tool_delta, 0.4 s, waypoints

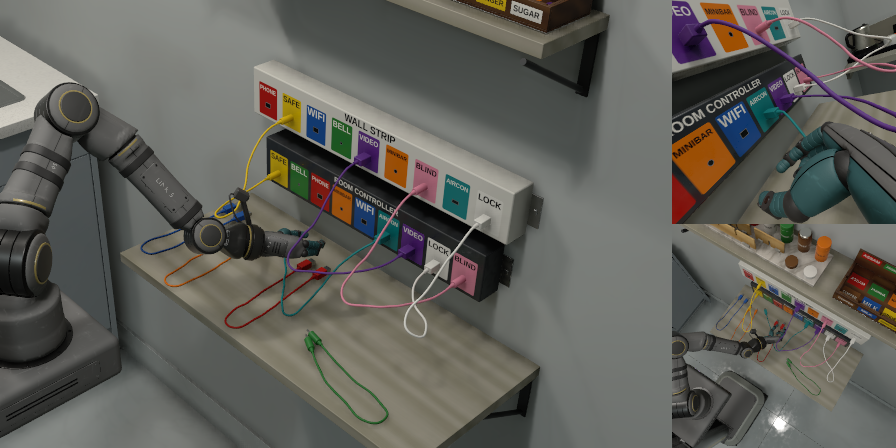R -11 1026 1497, 52 37 77, 82 4 -57, 14, tips 13 21 104, 13 58 105, 5 37 62. Base. Camera 1139, 2 55 83, 100 -3 0

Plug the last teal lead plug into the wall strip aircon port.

R447442531549489475499t500500500i501501500m500500500 B500500500
